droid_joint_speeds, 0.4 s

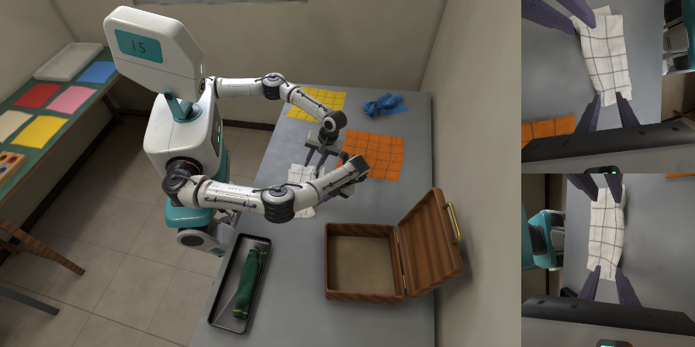R joints 95 24 -112 62 129 -95 -40, 455 -154 63, -52 16 -84, 80 -25 -54, 35. L joints 88 -2 -90 52 99 -103 -52, 474 4 72, -30 9 -95, -90 29 31, 37. Torso joints 313. Base. Camera 380 -800 1052, -9 63 -77, 99 -3 -15

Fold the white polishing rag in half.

[0.46, 0.26, -0.12, 0.89, -0.24, 0.47, 0.49, 0.67, 0.20, 0.29, -0.01, 0.63, 0.03, 0.20, 0.32, 0.66, -0.004, 0.000, 0.000, 0.000]
